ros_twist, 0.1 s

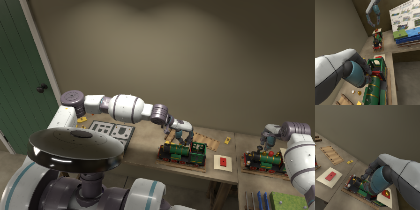R 600 -681 256, 0 0 -100, 100 1 0, 13, tips 22 41 153, 34 75 155, 9 74 154. L 603 -276 177, -5 -16 -99, -50 86 -11, 2, tips 22 -47 153, 34 -69 155, 9 -69 154. Base. Camera -212 -284 1115, 75 15 -64, 21 -98 1

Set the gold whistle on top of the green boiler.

right_twist: {linear: {x: 0.000, y: 0.000, z: 0.000}, angular: {x: 0.00, y: 0.00, z: 0.00}}
right_gripper: {position: 0.013}
right_thumb: {thumb_x: 0.000, thumb_y: 0.000, thumb_z: 0.000}
right_index: {index_x: 0.000, index_y: 0.000, index_z: 0.000}
right_middle: {middle_x: 0.000, middle_y: 0.000, middle_z: 0.000}
left_twist: {linear: {x: 0.000, y: 0.000, z: 0.000}, angular: {x: 0.00, y: 0.00, z: 0.00}}
left_gripper: {position: 0.000}
left_thumb: {thumb_x: 0.000, thumb_y: 0.000, thumb_z: 0.000}
left_index: {index_x: 0.000, index_y: 0.000, index_z: 0.000}
left_middle: {middle_x: 0.000, middle_y: 0.000, middle_z: 0.000}
cmd_vel: {linear: {x: 0.000, y: 0.000}, angular: {z: 0.00}}
